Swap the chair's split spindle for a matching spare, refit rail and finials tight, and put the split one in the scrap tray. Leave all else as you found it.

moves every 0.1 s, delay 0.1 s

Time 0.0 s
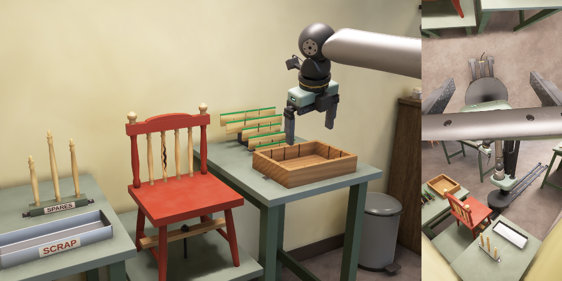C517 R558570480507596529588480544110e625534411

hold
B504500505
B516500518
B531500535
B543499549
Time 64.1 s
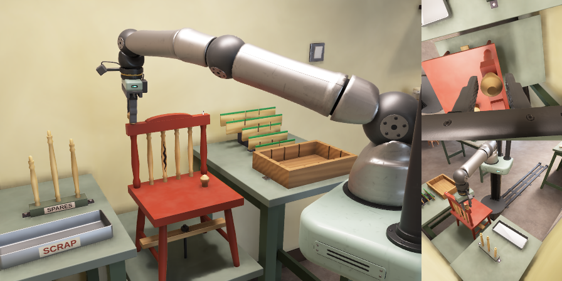C517 R438578549494600504469494595040e509523485

R500500500497551503500
R500499500498531502500
R500500500499510500500
hold
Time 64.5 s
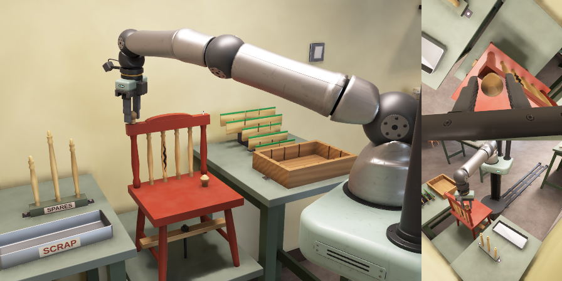C517 R438578549493600505537498593040e508523484

R500500500500500500484
R500500500
hold
hold
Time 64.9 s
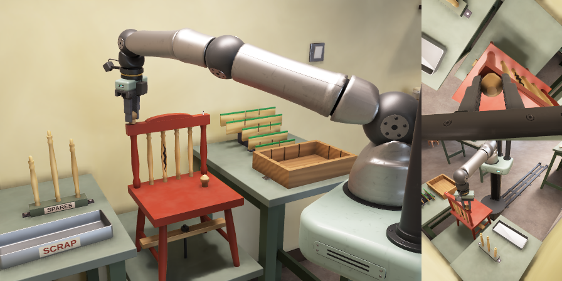C517 R438578549493600505537498593028e508523484

hold
R500500500500500500493
R500500500500500500504
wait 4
R500500500501477499500
R500500500503454498500e500501500
R500500500505446497500
R500500500506446497500
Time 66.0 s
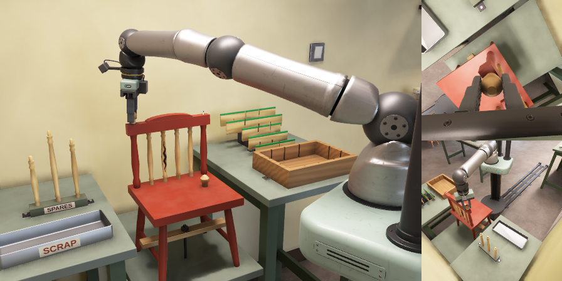C517 R438578549493600503493497600029e509524485

R500500500506446498500
R500500500505445498500
R500499500505445498500
R500499500505446499500
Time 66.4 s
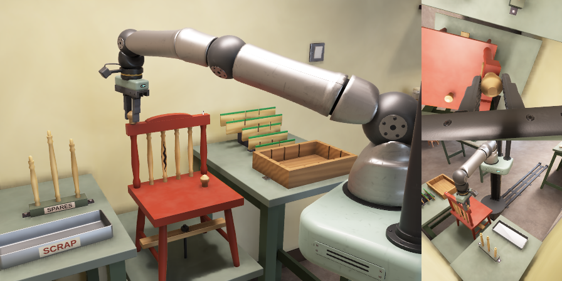C517 R438578549494600503421493561029e509524487

R500499500505446499500
R500499500505446498500e499496496
R500499500504446498500
R500499500504445497500
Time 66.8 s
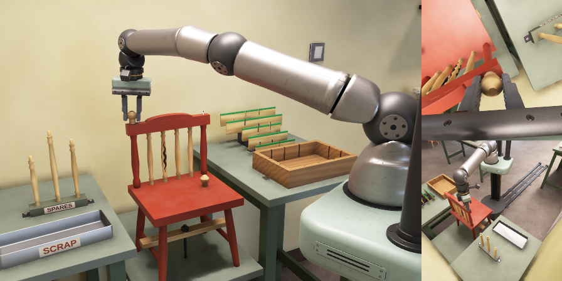C517 R438578549493600504402494483029e510522486

R501499500505445497500
R501499500506446497500
R501500500506446496500
R501500500506446496500
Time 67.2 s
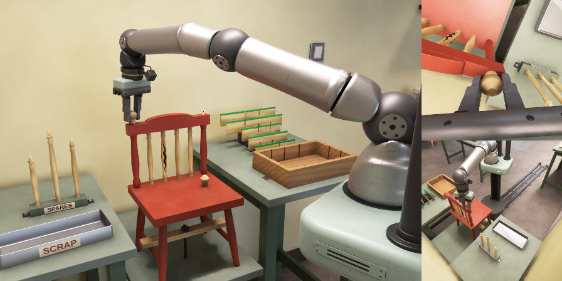C517 R438578549492600503446498416029e511520487

R501499500506446496500
R501499500506445497500e498500498
R501499501506445497500
R501499501507446498500
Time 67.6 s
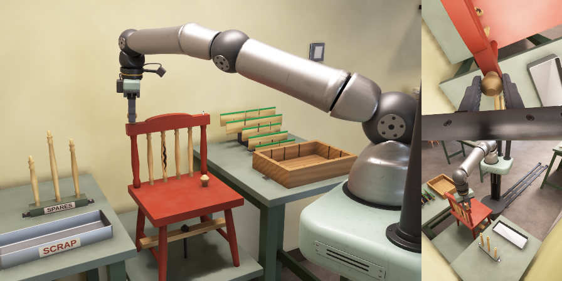C517 R438578548493600502526504404029e512521489

R500499501506446498500
R500499500506445498500
R500498500505446499500
R500498500505446499500
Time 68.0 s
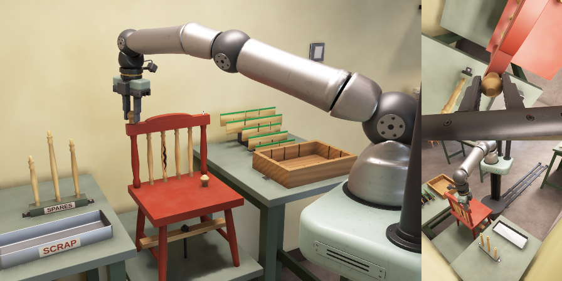C517 R438578549494600503589507455029e512521490

R500498500505446499500
R500498500505446498500
R501498500505445498500
R501498500504449497511
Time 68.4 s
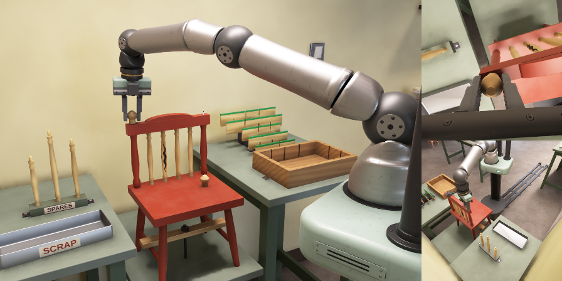C517 R438578549492600504593506536029e514518490

R501498500503469497500
R501499500502490498500
R500501500501498499500
R500501500500504500500
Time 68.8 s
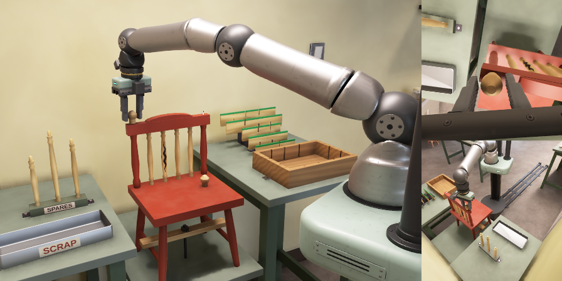C517 R438577548493600504573502568040e514518491

R500500500498524501500e497502496
R500500500497544502500
R500501500497552502500
R500500500496554502500
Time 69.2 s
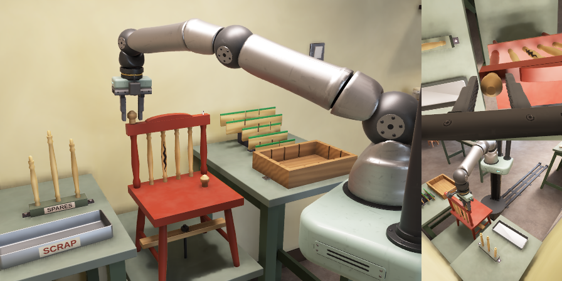C517 R438577549493600504595505529040e513518490

R500500500496554502500
R500501501496554502500
R500500500497554502500
R500500500497554502500
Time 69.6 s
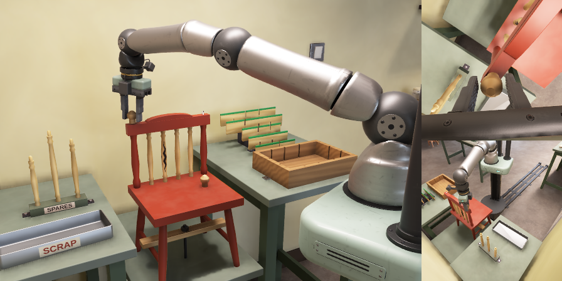C517 R438577549493600504586508449040e513519490

R500500499496554503500
R500500500496555503500
R500500500496554502500e496505496
R500500500496554502500
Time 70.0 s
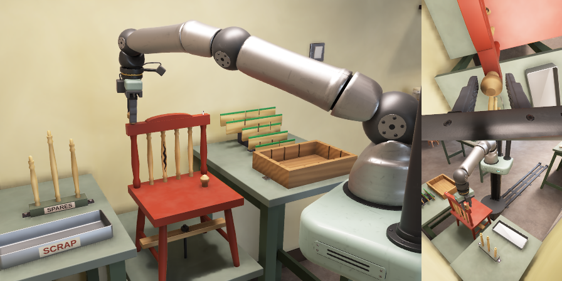C517 R438577549493600504520506402040e512519488

R500500500496554502500
R500500500496554502500
R500501500497554502500
R500500500497554502500
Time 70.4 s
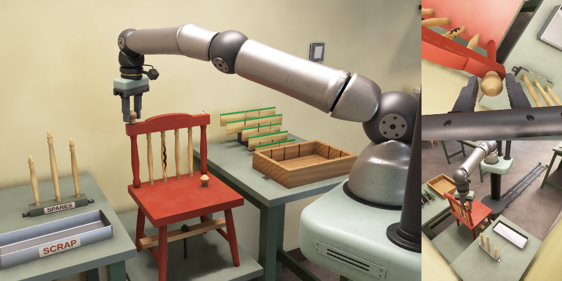C517 R438578549494600504441500419040e511521487

R500500500496555503500
R500501501496554503500
R500500500496554502500
R500500499496554502500e498504496
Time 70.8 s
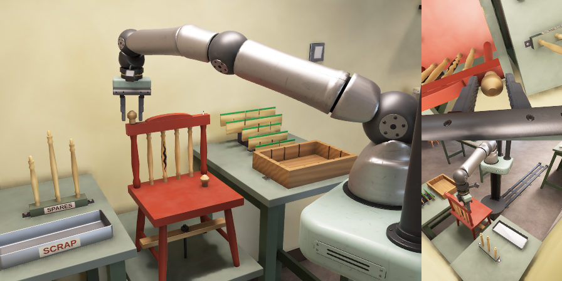C517 R438578549493600504402494479040e510521486

R500500500497554503500
R500500500497554503500
R500499501496554502500
R500500500496555502500
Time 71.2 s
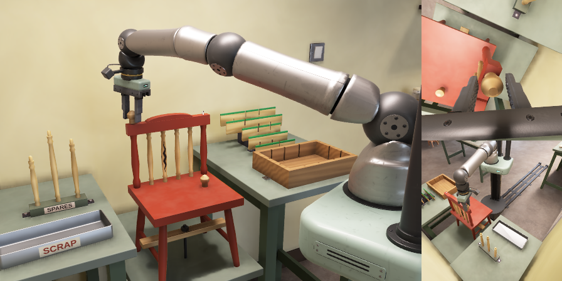C517 R438578549493600505426492566040e509522485

R500501500497555503500
R500500500497554503500
R499500500496554502500
R500501500496550502500e498506499
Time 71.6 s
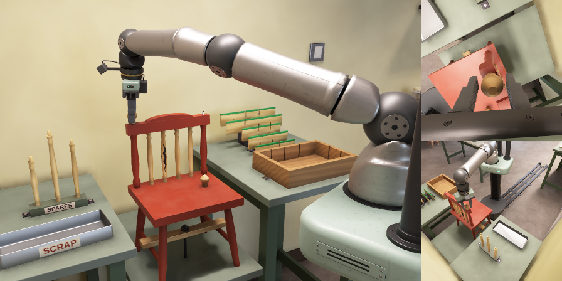C517 R438578549493600505499495600040e509523484

R500500500498531502500
hold
R500500501500502500500
R501500500500500500483
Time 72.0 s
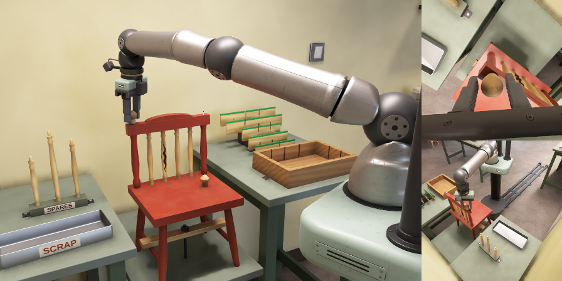C517 R438578549493600505537498593040e508524484

hold
hold
R500500500
hold
R500500500500500500493
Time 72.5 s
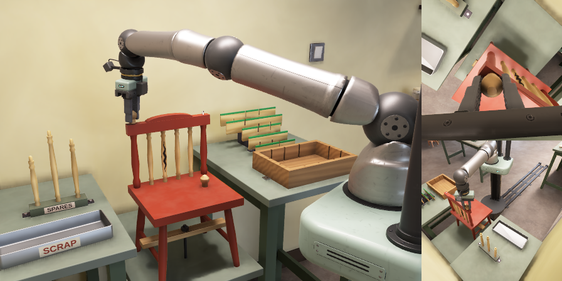C517 R438578549493600505537498593028e508524484

R500500500500500500504
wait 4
R500500500501477499500
R500500500503454498500
R500499500505446497500
R500499500506446497500
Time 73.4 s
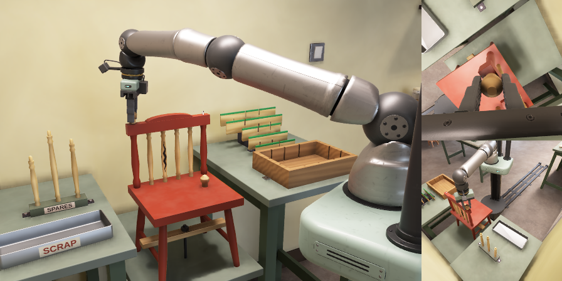C517 R438578549493600503493497600029e509524485

R500499500506446498500
R500499500506446498500
R500499500506446498500e498497495
R500499500505445498500
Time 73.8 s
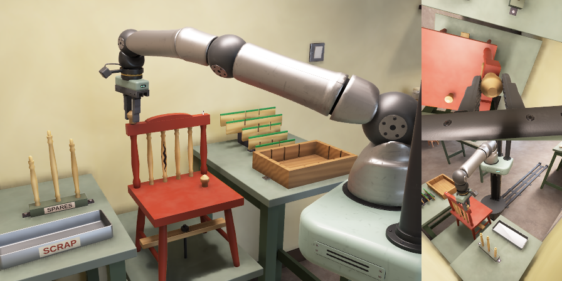C517 R438578549494600503422493562029e510523487

R500499500505445498500
R500499500505446498500
R500499499505446498500
R501499499504445498500
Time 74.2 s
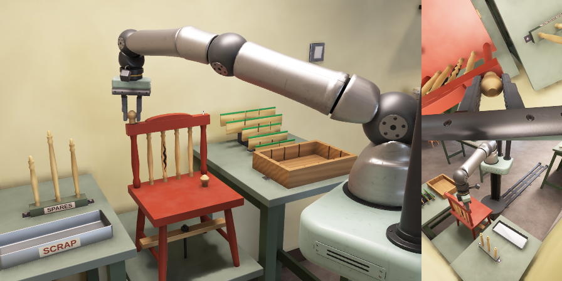C517 R438578549493600504400494494029e510522486

R501499499504445497500
R501499500505446496500
R501499500506446496500
R501499500506446496500e499500498
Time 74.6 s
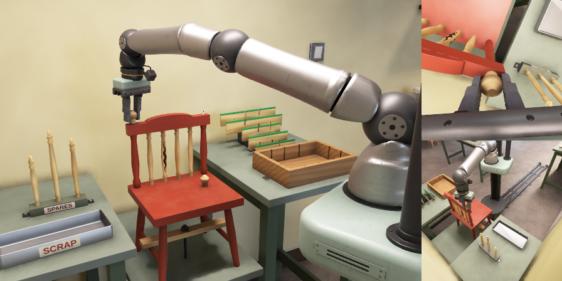C517 R438578549492600503438497422029e511520488

R501499500506446497500
R501499500506445497500
R501498501507445497500
R501498501507446498500
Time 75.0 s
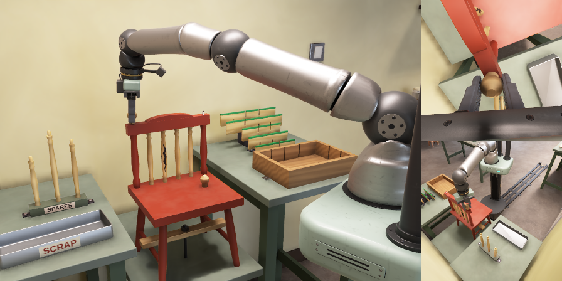C517 R438578548493600502527504404029e512520489

R501498501506446498500
R501498501506446498500
R500498500506446499500e500493496
R500498500505446499500
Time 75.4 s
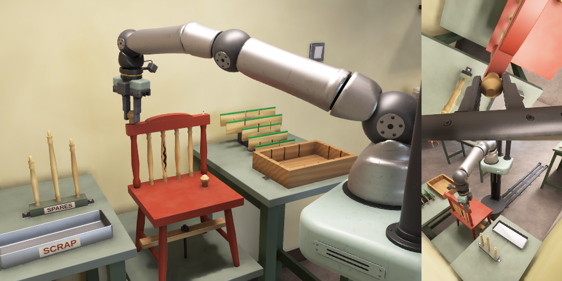C517 R438578549494600503584506446029e513520490

R500498500505445499500
R501498500505445498500
R501498500505446498500
R501498500504450497511
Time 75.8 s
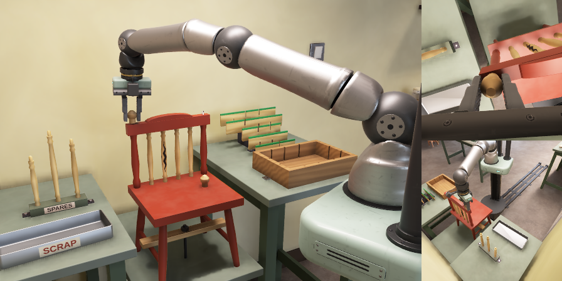C517 R438578549493600504593505536029e513518490

R501498500503469497500
R500499500502489498500
hold
R501501500500504500500
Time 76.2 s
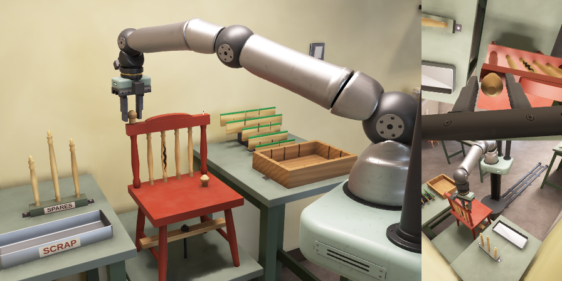C517 R438577549494600505573501569040e514518491

R501501500498524501500
R500500500497544502500
R499500500497552502500e497503495
R500500500496554503500
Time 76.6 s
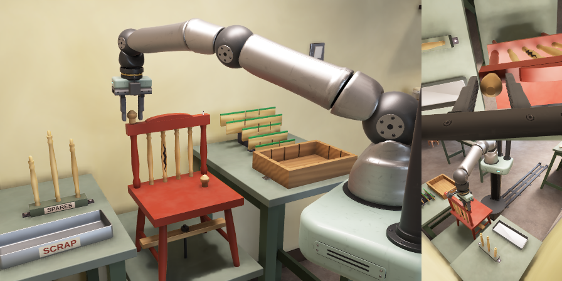C517 R438577549494600504592504539040e514518491

R500500500496554503500
R500499501496554502500
R500500500496554502500
R500501499497554502500
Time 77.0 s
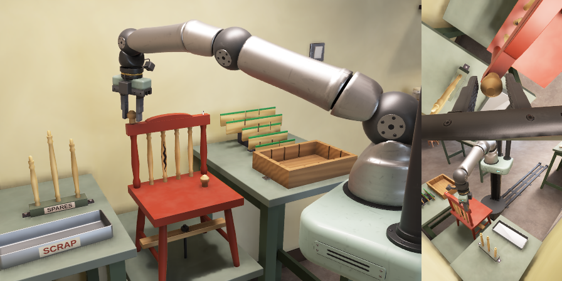C517 R438577549493600504586508450040e513519490

R500500500497555502500
R499500500496554503500e496504495
R500500500496554503500
R501500499496554502500
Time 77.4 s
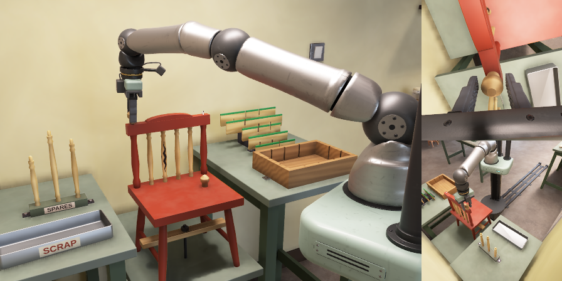C517 R438577549493600505520506402040e512520488

R500500500496554502500
R500500501496554502500
R500500500496554502500
R500500500497554502500
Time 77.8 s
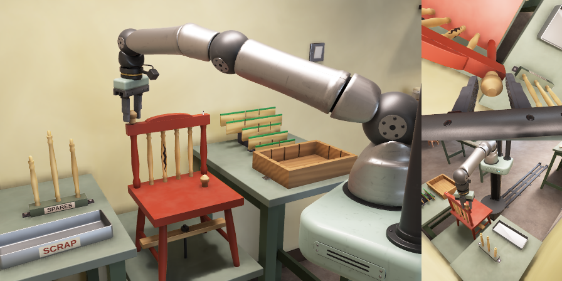C517 R438577549494600504441500419040e511521487

R500500500497555503500
R500500500496555503500
R500500500496554503500
R500501500496554502500
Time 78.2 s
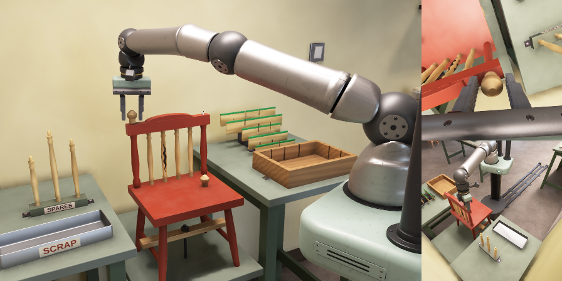C517 R438577549493600505402494480040e510521486

R500500499496554502500e497505496
R500500500496554502500
R500500500497554503500
R501500501497554503500
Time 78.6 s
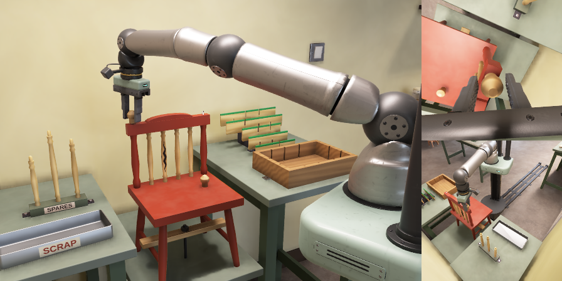C517 R438577548494600504426492567040e509523485

R500499500496554502500
R499500500496554502500
R500500500497554502500
R500500499497550502500
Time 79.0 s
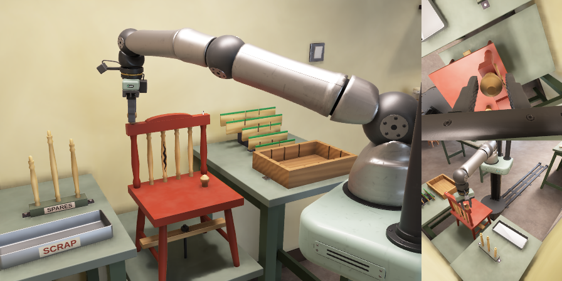C517 R438577549494600504499496600040e509523485

R500501500498531502500
R500501501499511501500
hold
R500500501500500500483
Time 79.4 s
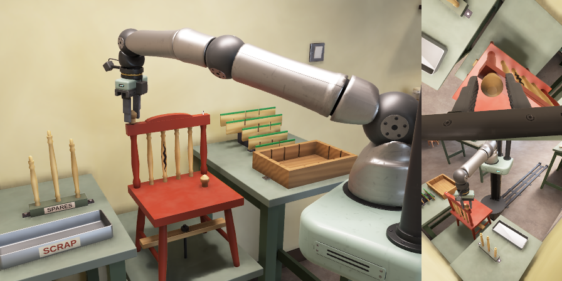C517 R438577549493600504537499593040e508523484

hold
hold
hold
hold
R500500500500500500493
R500500500500500500504
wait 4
R500500500502477499500
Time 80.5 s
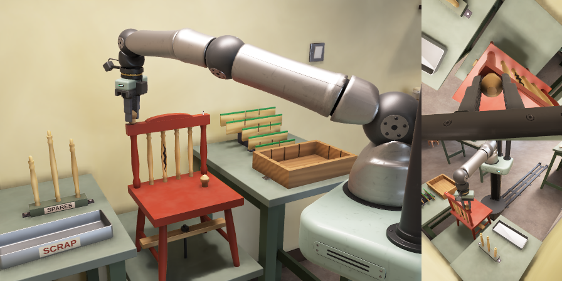C517 R438577549493600504537498593028e508524485

R500500500503454498500e500500499
R500499500505446497500
R500499500506445497500
R500499500506445498500
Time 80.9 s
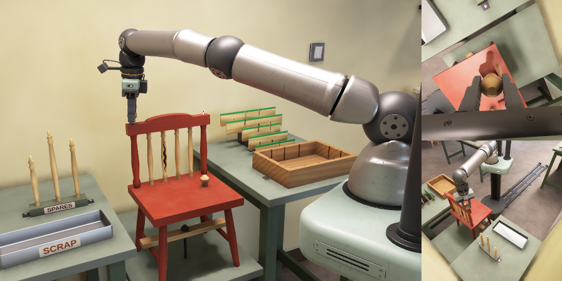C517 R438577549493600503483496598029e509524486

R500499500506446498500
R500499500506446498500
R500499500505445499500
R500498500505445499500
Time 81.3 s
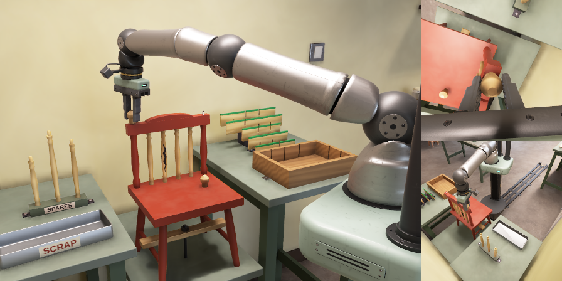C517 R438577549494600503416493554029e510523487

R500498500505446498500e500497496
R500498500505445498500
R501498500504445497500
R501498500504446497500
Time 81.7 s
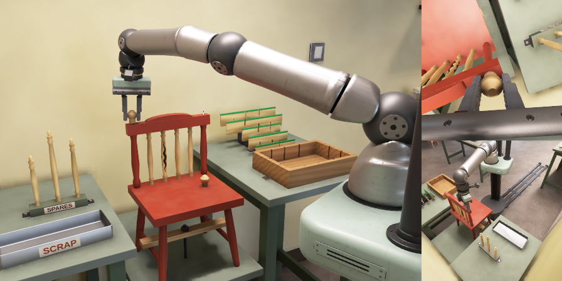C517 R438577549493600504404494473029e510521486

R501498500505450497500
R501496500504469497500
R501494500501489499500
R501493500
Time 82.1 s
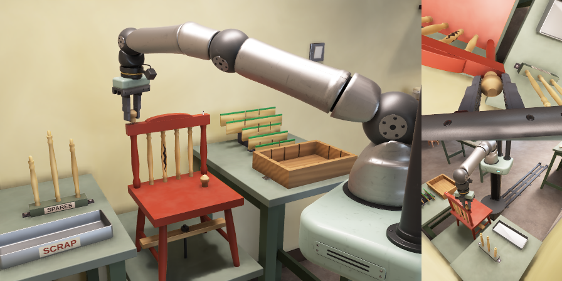C517 R438577548493600504440499420029e511520487

R501493500
R500496500
hold
hold
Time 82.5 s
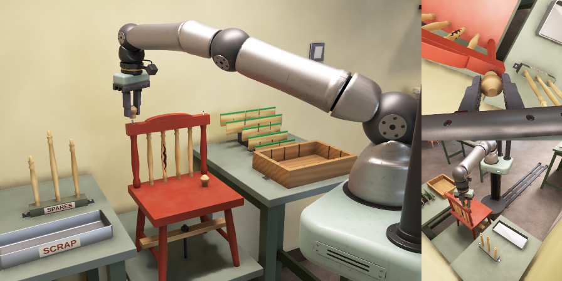C517 R438574549493600504444500417029e511520488

R502496498
R506493495
R515494488
R524498481e504459462
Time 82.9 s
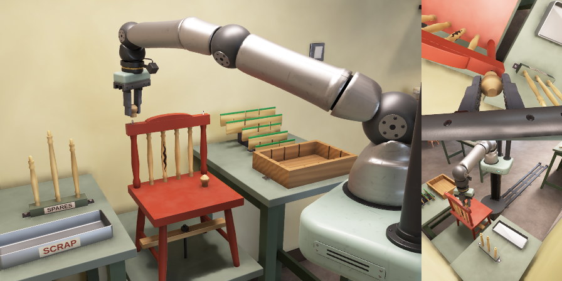C517 R440572548493600504444500417029e512516485

R531500475e508457458
R536504472
R534517475
R526532481
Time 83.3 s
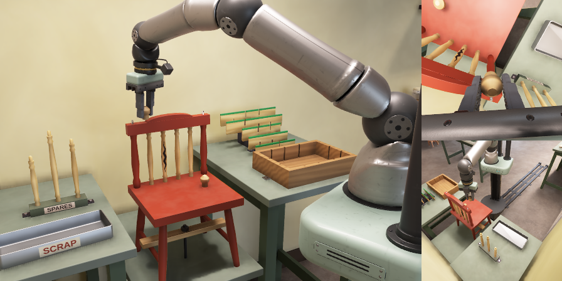C517 R452573537492600505444500417029e516497468

R514544490
R505548496
R501550500e485521504
R500550501
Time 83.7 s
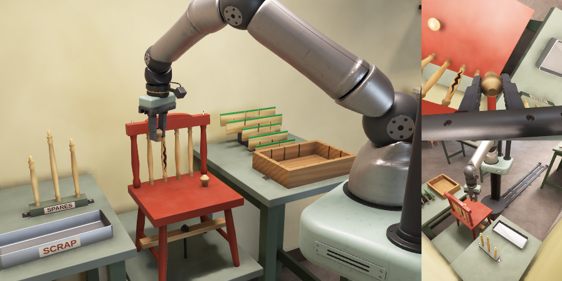C517 R459590532493600504444500417029e515496464

R499550500500500500500
R500550500
R500549500
R500546500
